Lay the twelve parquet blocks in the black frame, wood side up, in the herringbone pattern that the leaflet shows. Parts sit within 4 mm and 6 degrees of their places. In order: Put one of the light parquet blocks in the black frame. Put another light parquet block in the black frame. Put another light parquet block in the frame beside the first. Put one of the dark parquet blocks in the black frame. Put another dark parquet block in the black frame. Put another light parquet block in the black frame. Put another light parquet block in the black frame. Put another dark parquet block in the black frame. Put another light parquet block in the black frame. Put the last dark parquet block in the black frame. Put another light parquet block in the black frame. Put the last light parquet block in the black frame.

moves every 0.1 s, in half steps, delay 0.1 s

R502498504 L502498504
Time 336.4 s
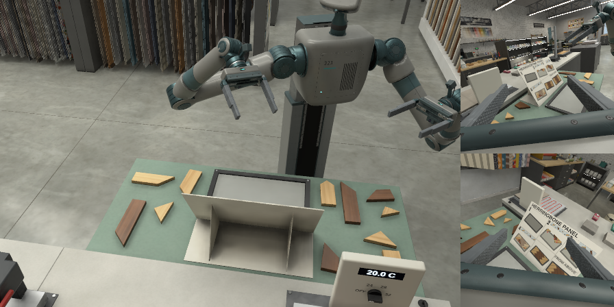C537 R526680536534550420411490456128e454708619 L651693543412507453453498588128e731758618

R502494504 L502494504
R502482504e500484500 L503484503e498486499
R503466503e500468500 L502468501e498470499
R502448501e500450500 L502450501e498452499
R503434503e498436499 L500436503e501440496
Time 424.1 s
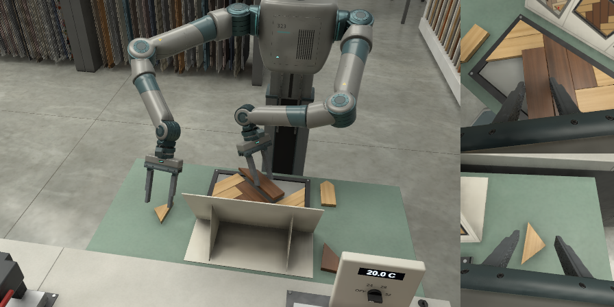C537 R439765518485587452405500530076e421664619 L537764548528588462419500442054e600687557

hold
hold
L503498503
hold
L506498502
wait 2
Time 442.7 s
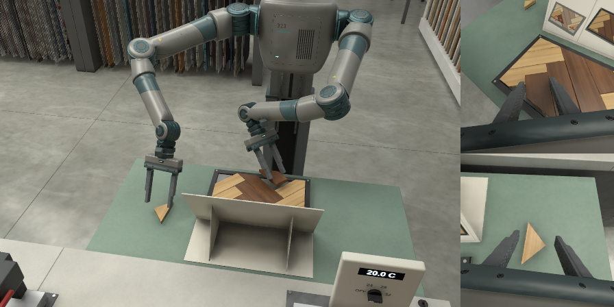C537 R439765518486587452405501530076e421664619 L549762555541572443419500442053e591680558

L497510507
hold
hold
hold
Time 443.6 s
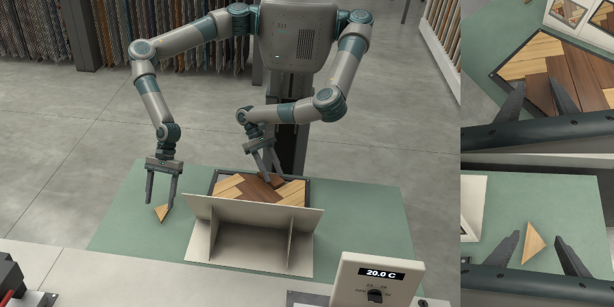C537 R440768518485587452405500530076e422667619 L548767556541572443419500442053e590683560

R503526503500500500500 L501506498
R503518503 L503506500
L502508501
R502504501
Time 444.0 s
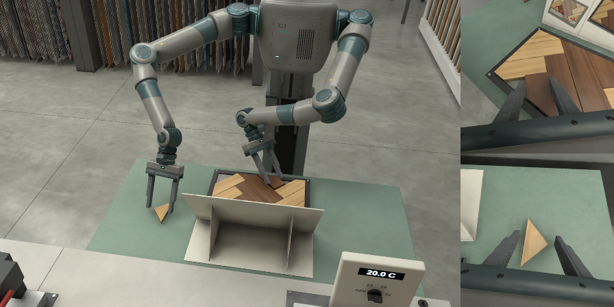C537 R440773518485587452405500531076e423669618 L548768555541572443419500442053e590684560

hold
hold
hold
R503496503500500500473 L502498501500500500510
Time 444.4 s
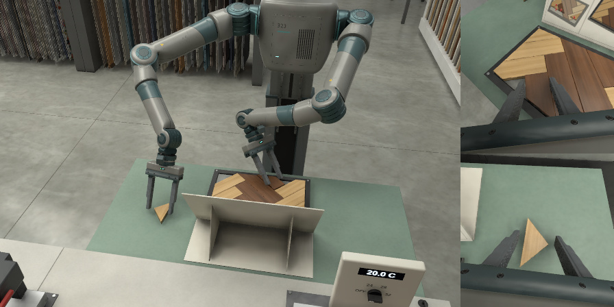C537 R440773518485587452405500531076e423669618 L548769555541572443419500442053e590684560

L502498501500500500505
hold
hold
L504496501
R505486504500500500494 L507480498
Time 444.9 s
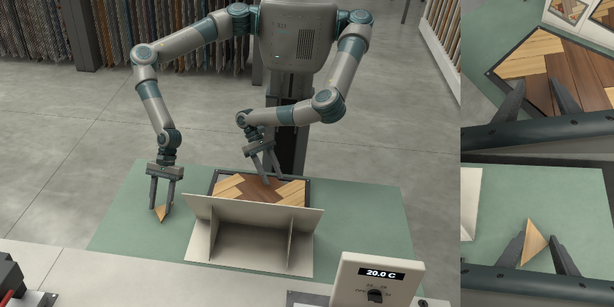C537 R440773518485587452405500531053e423669618 L548769555541572443419500442058e590684560

R506472505500502500500e497486500 L512464489502502501500
R514460511499504502500e493478505 L526450467502508501500
R521454519499506502500 L542446442503516503500
R533452529500510500500 L562454414505522504500
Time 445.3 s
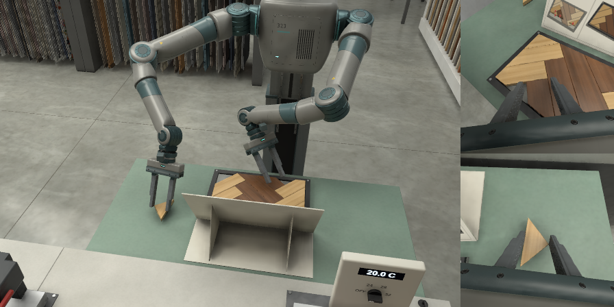C537 R441769520484586452405500532053e422666619 L550763551538572442417500444058e595679557

R542450537500514500500 L576462394505528504500
R555454547500518500500 L584474383507530503500
R564462557500520500500 L587480380507532503500e638426460
R571470562500522500500e502498494 L588486378507532503500e636432471
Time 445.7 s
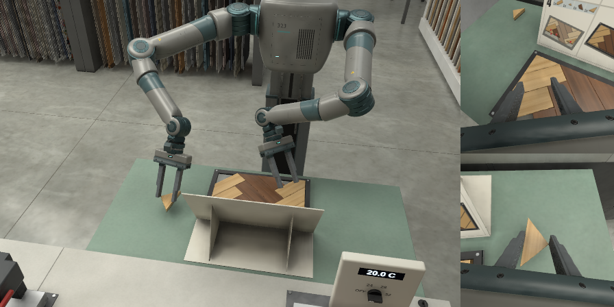C537 R448762526480586454408500540053e420665621 L562758534528575440409500458058e614668549

R572476566500524500500 L588488378507534503500e637434480
R574480568500526500500 L588490378507534503500
R577484567500526500500 L588492378507534503500
R577486567502526501500 L590494380506532502500
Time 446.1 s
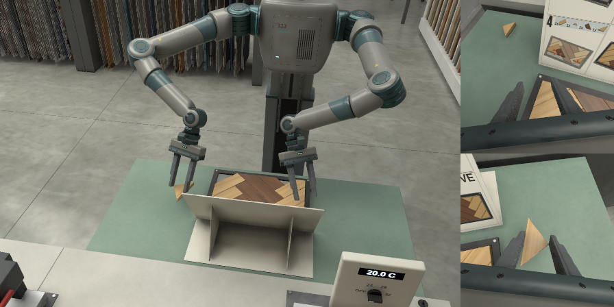C537 R459759536475586456414501551053e421665620 L575757515516578439403500474058e636658546

R580488570502526501500 L590494380506532502500e618458510
R586490575502528501500e534524455 L588496378507532501500e608466513
R594492584500530500500e542528449 L588496378507534501500e610488520
R602494590500532500500e552534439 L590496380507534501500
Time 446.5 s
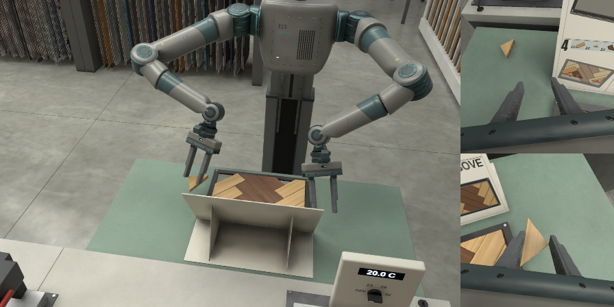C537 R472757547468587461423500563053e425669614 L589757496505580441400501491058e653653548

R607498594500534500500e561544434 L591500381507534501500e592512526
R602504590500532500500e566552435 L591502381507532501500e572516525
R593512583502530501500 L588504381507532501500e549512516
R572522566502524501500 L583508387506530502500e531518512
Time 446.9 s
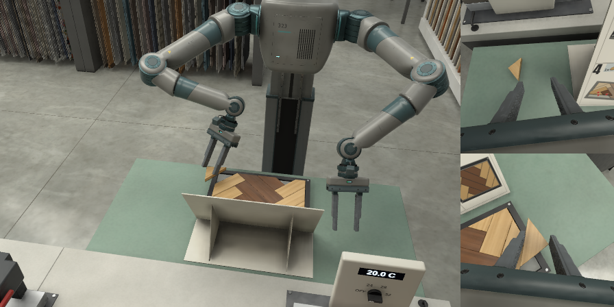C537 R488758561462586467435501576053e434676605 L603758477496583445400501509058e666654552

R553530548502518501500 L576510397504528501500e517526508
R533532532500512500500 L562518417503524500500e502534504
R518530519 L549524437503518500500
R508520509 L530528460500512500500
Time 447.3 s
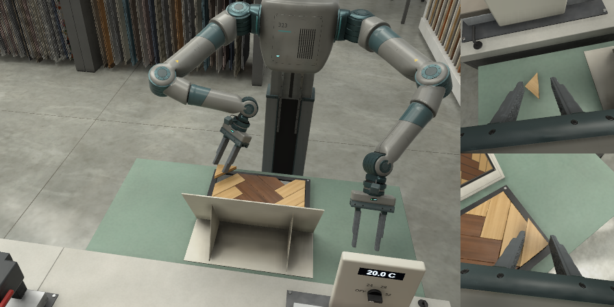C537 R495763567459586470441500581053e441683601 L614761461487585449403500524058e668658553

L515526479
L506520492
hold
hold
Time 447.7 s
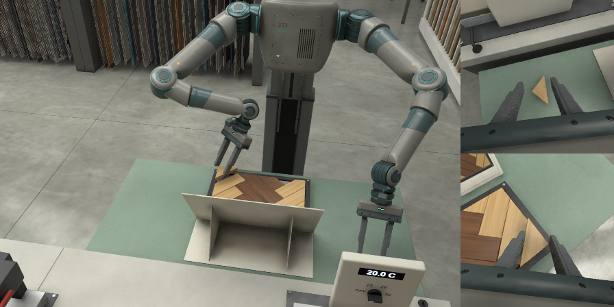C537 R495764567459587470441500581053e441684601 L615764459486585449403500525058e667661553

hold
L499498504
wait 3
L499498504
R497498503 L498496506
hold
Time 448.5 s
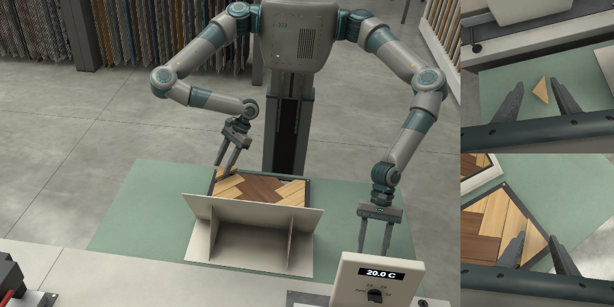C537 R495764567459587470441500581053e441684601 L615764459486585448403500525058e667661553

hold
hold
hold
R500510500 L499510502
R500520500 L499524502501500498500
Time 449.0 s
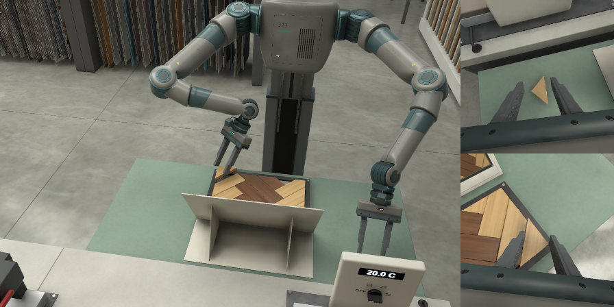C537 R494764567459587470441500581053e441684601 L615764460486585448403500525058e667661553

R501524498501498498500 L499534502
R501518498 L499536502
R501510498 L499530502
R501508498500500500500 L500526503
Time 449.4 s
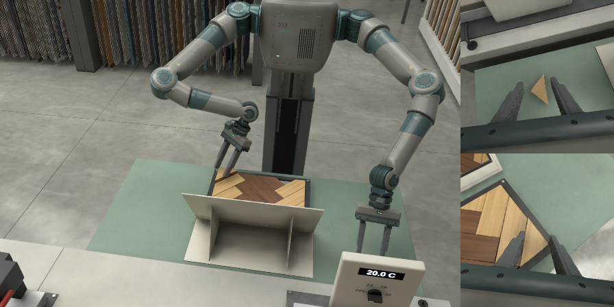C537 R495768567460587471441500581053e441685602 L615769459487585449403500525058e664665553

R503508500 L499518504
R502508501 L500510503
hold
hold
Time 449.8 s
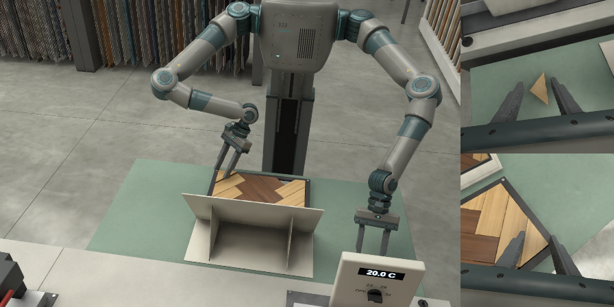C537 R495769566460587471441500581053e442686602 L615773459487585449403500525058e664667553

hold
hold
R500498503500500500510 L499498504500500500475
R502498501500500500505
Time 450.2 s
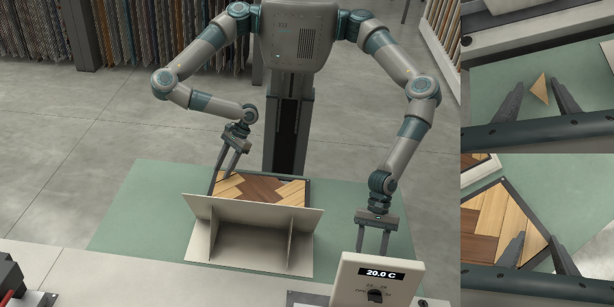C537 R495769567460587471441500581063e442686602 L615773459487585449403500525040e663667553

hold
hold
R499490502 L498488506500502500500
R499474502 L497470510500504500494
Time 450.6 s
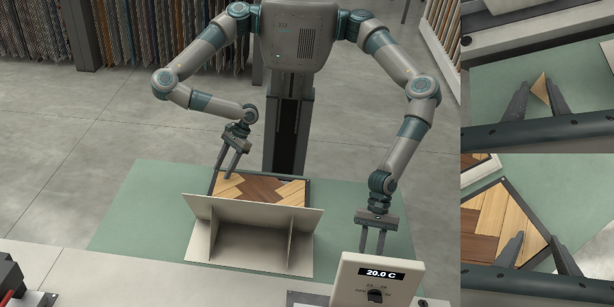C537 R495769566460587471441500581058e442686602 L615773459487585449403500526037e663667553

R492448501 L487452526500510500500
R484422497 L471438551500520500500
R466402491e464436507 L453438580499532502500e546446506
R447392483e449420518 L437448603500544500500
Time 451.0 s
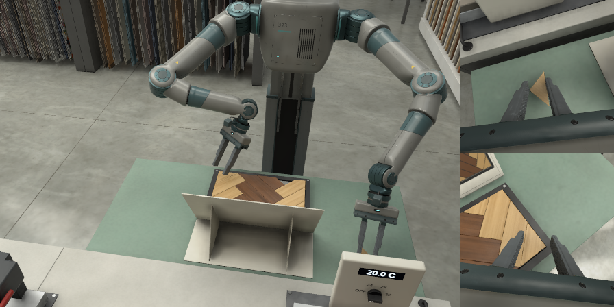C537 R493760566460587471441500581058e439681602 L611765465483585450406501534037e669661554

R422394476500500500532e437412537 L430460618502550501500
R403404468501500498500e428414557 L424470626502554501500
R388420463e427424572 L423476630502554501500e534486515
R378436460e430436580 L423482633502554501500e531500515
